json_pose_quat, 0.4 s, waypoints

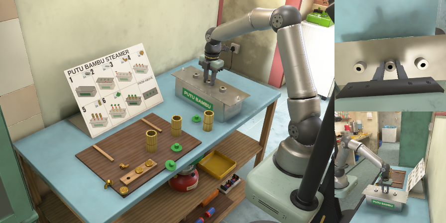R 557 -114 128, 1 0 -100, -100 6 -1, 31. Camera -256 1012 896, 57 -59 -57, -71 -70 2
{"arm": {"position": [0.557, -0.114, 0.128], "rotation": [0.004, -0.686, 0.727, -0.003], "gripper": 0.031}}

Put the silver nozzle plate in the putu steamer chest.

{"arm": {"position": [0.549, -0.114, 0.129], "rotation": [0.003, -0.686, 0.727, -0.001], "gripper": 0.020}}
